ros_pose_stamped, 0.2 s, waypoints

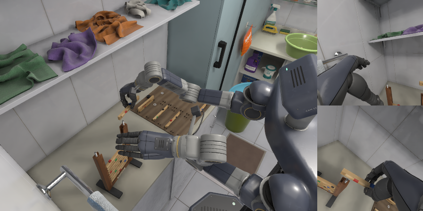R 633 -155 1182, 3 8 -100, 95 -31 0, 10, tips 14 32 125, 24 57 126, 6 57 125, -10 43 56, -22 42 51. L 511 124 1321, 62 -33 -71, -78 -34 -52, 96, tips 15 12 123, 21 -106 124, 4 -106 125, -13 -107 122, -28 -104 102. Base. Camera 379 486 1852, 13 -70 -70, -98 -18 0
right_pose: {position: {x: 0.6332, y: -0.1553, z: 1.1821}, orientation: {x: -0.808, y: -0.587, z: -0.036, w: 0.026}}
right_gripper: {position: 0.0097}
right_thumb: {thumb_x: 0.0144, thumb_y: 0.0323, thumb_z: 0.1249}
right_index: {index_x: 0.0239, index_y: 0.0566, index_z: 0.1262}
right_middle: {middle_x: 0.0060, middle_y: 0.0575, middle_z: 0.1254}
right_ring: {ring_x: -0.0105, ring_y: 0.0425, ring_z: 0.0556}
right_little: {little_x: -0.0222, little_y: 0.0421, little_z: 0.0506}
left_pose: {position: {x: 0.5110, y: 0.1243, z: 1.3210}, orientation: {x: -0.729, y: 0.569, z: -0.374, w: 0.063}}
left_gripper: {position: 0.0960}
left_thumb: {thumb_x: 0.0151, thumb_y: 0.0120, thumb_z: 0.1231}
left_index: {index_x: 0.0211, index_y: -0.1057, index_z: 0.1242}
left_middle: {middle_x: 0.0040, middle_y: -0.1062, middle_z: 0.1253}
left_ring: {ring_x: -0.0125, ring_y: -0.1069, ring_z: 0.1215}
left_little: {little_x: -0.0281, little_y: -0.1044, little_z: 0.1022}
base: {forward: 0.0000, left: 0.0000, turn_left: 0.000}

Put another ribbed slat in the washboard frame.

right_pose: {position: {x: 0.6631, y: -0.0609, z: 1.1847}, orientation: {x: -0.827, y: -0.561, z: -0.019, w: 0.016}}
right_gripper: {position: 0.0000}
right_thumb: {thumb_x: 0.0160, thumb_y: 0.0470, thumb_z: 0.1208}
right_index: {index_x: 0.0225, index_y: 0.0484, index_z: 0.1235}
right_middle: {middle_x: 0.0058, middle_y: 0.0526, middle_z: 0.1232}
right_ring: {ring_x: -0.0107, ring_y: 0.0428, ring_z: 0.0555}
right_little: {little_x: -0.0218, little_y: 0.0421, little_z: 0.0505}
left_pose: {position: {x: 0.5110, y: 0.1246, z: 1.3208}, orientation: {x: -0.730, y: 0.570, z: -0.372, w: 0.064}}
base: {forward: 0.0001, left: 0.0003, turn_left: 0.000}
